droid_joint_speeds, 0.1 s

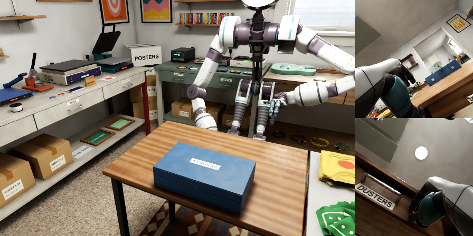R joints 39 25 -67 68 -117 -92 142, 636 -124 713, 99 -1 13, -13 0 99, 5, tips 21 45 154, 30 70 155, 6 71 154. L joints 73 62 -118 136 -65 -94 112, 476 201 867, 82 0 -58, -58 1 -82, 70, tips 22 -13 153, 30 -103 154, 5 -103 154. Torso joints 474. Base. Camera 1824 294 1456, -80 -42 -42, -45 89 -2

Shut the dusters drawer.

[-0.07, 0.05, -0.01, 0.12, -0.02, -0.02, -0.07, 0.83, -0.008, -0.052, -0.010, 0.000, 0.032, 0.000, 0.000, 0.034, 0.000, 0.00, 0.00, 0.00, 0.00, 0.00, 0.00, 0.00, 0.41, 0.000, 0.000, 0.000, 0.000, 0.000, 0.000, 0.000, 0.000, 0.000, 0.000, 0.000, 0.000, 0.00]
